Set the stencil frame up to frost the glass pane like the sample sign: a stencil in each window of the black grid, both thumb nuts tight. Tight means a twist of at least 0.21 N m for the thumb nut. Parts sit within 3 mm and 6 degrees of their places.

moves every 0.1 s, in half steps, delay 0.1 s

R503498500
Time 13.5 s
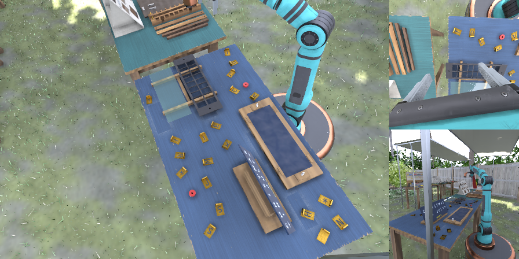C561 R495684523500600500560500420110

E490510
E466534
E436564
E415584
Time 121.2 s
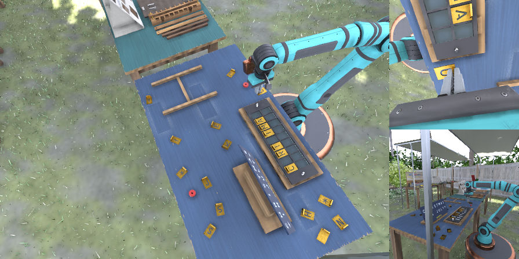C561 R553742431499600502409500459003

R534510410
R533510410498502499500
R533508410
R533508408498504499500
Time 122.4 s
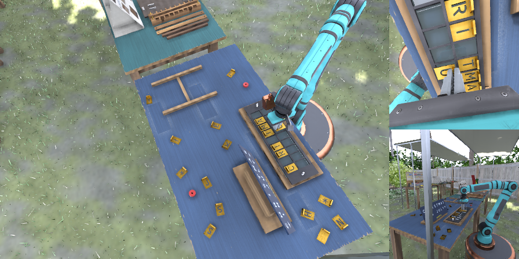C561 R570754386500600500407500463003

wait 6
R500500500
hold
hold
hold
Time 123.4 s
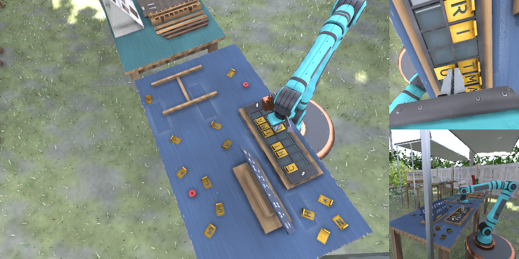C561 R570756386500600500407500463003

hold
R501502503
R501504503
R501508503
R500508500
R500510500
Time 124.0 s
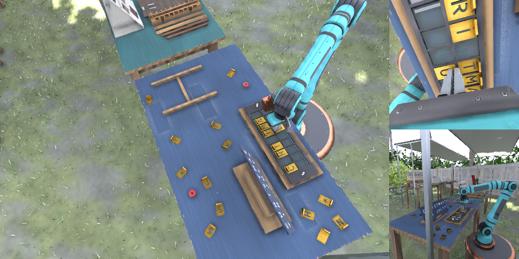C561 R570757386500600500407500463003

R502508501
R502504501
hold
hold
R500500500500500500521
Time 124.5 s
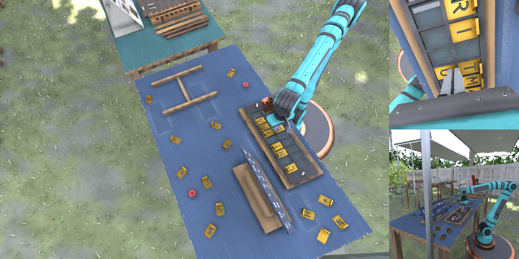C561 R570758386500600500407500463003

hold
hold
hold
R502492501
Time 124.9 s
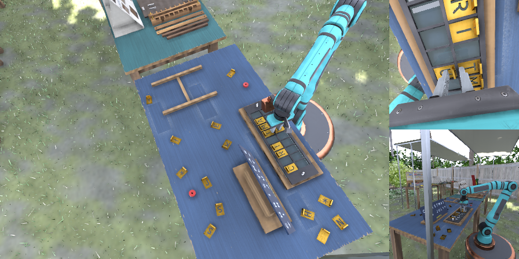C561 R569758386500600500407500463024

R501476503
R494458519500498500500
R481442548500494500500
R468442578500490500500
